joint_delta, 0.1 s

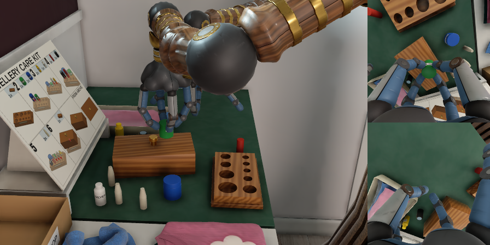R joints 74 52 -109 116 48 -92 -33, 516 -277 100, 0 0 -100, 15 99 0, 10, tips 0 -15 179, 146 0 157, 0 15 179, -146 0 157. L joints 22 62 -95 98 61 -90 8, 592 -44 163, 0 0 -100, -35 94 0, 34, tips 0 26 178, 25 0 178, 0 -27 178, -28 0 178. Torso joints 503. Base. Camera 491 952 652, 5 -90 -44, -100 -5 -1

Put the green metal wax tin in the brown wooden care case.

R500500500500500500500499t500499501i500500500m500500500r500500500 L503498499505499497507486t499487494i482500491m500520490r522500488 B500500500
